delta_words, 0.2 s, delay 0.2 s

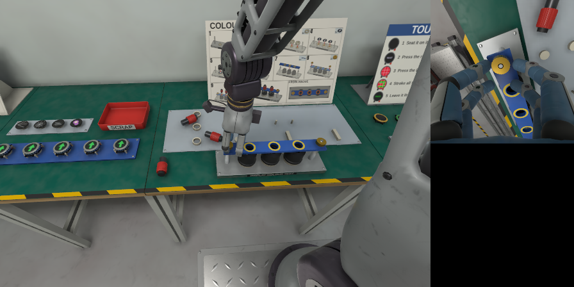R 56 436 352, 0 100 0, 25 0 97, 31, tips 18 -23 146, 18 23 147, -18 20 146, -18 -20 146. Base. Head -4 51. Camera 546, 0 78 63, 100 0 0

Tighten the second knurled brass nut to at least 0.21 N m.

R left 4 away 16 ccw 55 close 1t500500500i500499499m500501500r500499500 B500500500
